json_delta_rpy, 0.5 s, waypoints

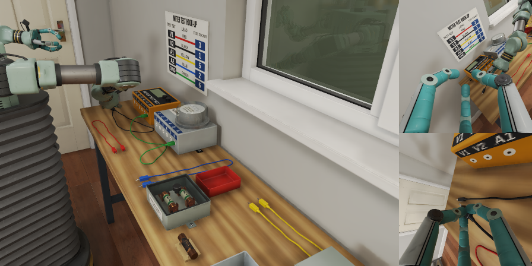R 558 25 825, 56 58 -59, -41 -42 -81, 4, tips 0 -6 143, 10 3 145, -13 3 146. L 441 234 1106, 67 -73 -14, -74 -67 0, 28, tips 0 22 147, 19 -11 146, -19 -11 146. Base. Camera -245 -1243 1397, 67 59 -45, 66 -75 0

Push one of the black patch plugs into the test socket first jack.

{"right": {"position": {"x": -26.2, "y": -158.8, "z": 25.0}, "rotation": {"roll": 1.1, "pitch": -1.4, "yaw": -36.1}, "grip": 0.01, "thumb": {"thumb_x": 0.0, "thumb_y": 7.7, "thumb_z": -4.4}, "index": {"index_x": -22.0, "index_y": -8.0, "index_z": -14.0}, "middle": {"middle_x": 23.0, "middle_y": -7.0, "middle_z": -14.0}}, "left": {"position": {"x": -0.1, "y": 0.2, "z": -0.1}, "thumb": {"thumb_x": 0.0, "thumb_y": 0.1, "thumb_z": 0.2}, "index": {"index_x": 0.2, "index_y": 0.2, "index_z": 0.5}, "middle": {"middle_x": -0.2, "middle_y": 0.2, "middle_z": 0.5}}, "base": {"forward": 0.1, "left": 0.0, "turn_left": 0.0}}
